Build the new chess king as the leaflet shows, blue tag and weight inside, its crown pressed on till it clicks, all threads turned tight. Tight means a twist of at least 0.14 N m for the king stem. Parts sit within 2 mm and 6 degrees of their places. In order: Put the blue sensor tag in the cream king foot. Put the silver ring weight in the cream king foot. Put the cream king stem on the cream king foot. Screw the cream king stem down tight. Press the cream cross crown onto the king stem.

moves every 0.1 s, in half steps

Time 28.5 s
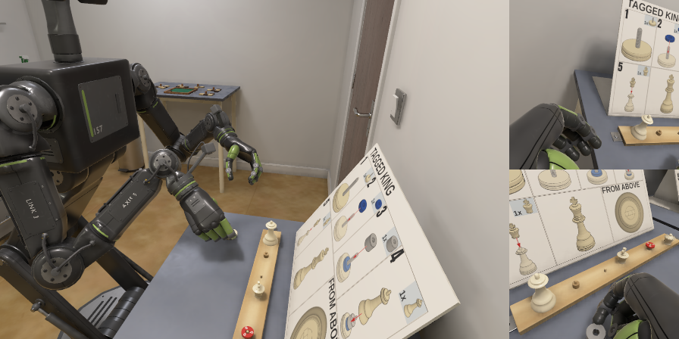C525 R488611398549584523543500410007t518530607i518562608m507544567r490542559l479541554e400613373 L492595442491562422401500511042t515481624i521425625m504425625r488424622l472422609e427609528

R498498527
R496498536
R496500539
R496504526
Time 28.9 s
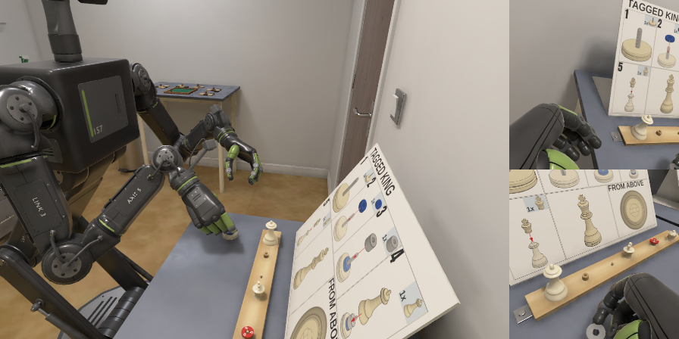C525 R487611405549584523543500410007t518530607i518562608m507544567r490542559l478541554e402614378 L492595442491562422401500511042t515481624i521425625m504425625r488424622l472422609e427609528

R497508513
R498508506
hold
hold
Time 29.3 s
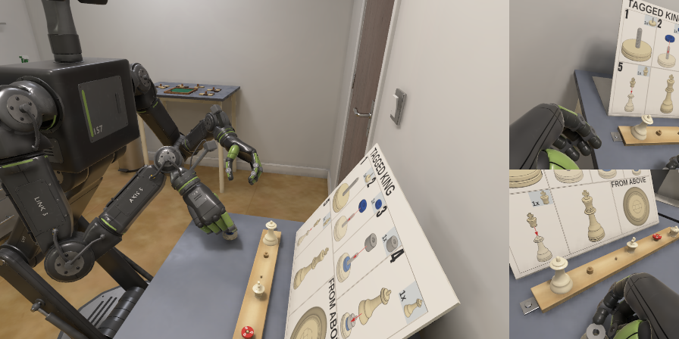C525 R487613407549584523543500410007t518530607i518562608m507544567r490542559l478541554e401614379 L492595442491562422401500511042t515481624i521425625m504425625r488424622l472422609e427609528

hold
R498500499e502498491
R497504497
R498508496
R498510499
